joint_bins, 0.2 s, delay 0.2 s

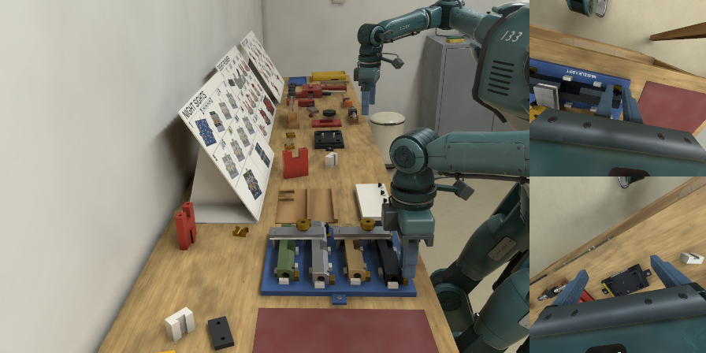R joints 116 71 -118 117 -85 83 -129, 390 -331 123, 0 0 -100, 15 99 0, 110. L joints 87 91 -101 125 -98 78 -138, 315 390 45, -1 0 -100, -13 99 0, 18. Torso joints 411. Base. Camera 387 1065 510, 22 -89 -41, -98 -21 -6

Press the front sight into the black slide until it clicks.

128 128 128 128 128 128 128 255 125 125 126 129 125 125 133 41 128 128 128 128
